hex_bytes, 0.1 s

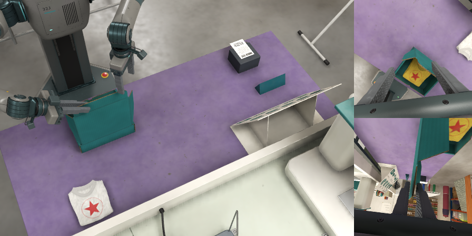R -320 1354 934, 76 53 38, -45 0 89, 16. L -164 1303 1026, 1 100 0, -32 1 -95, 92. Base. Camera 1669, 2 84 55, 100 -2 0

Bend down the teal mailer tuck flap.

7F97FF802800800800ED9800800800800800800472800800800
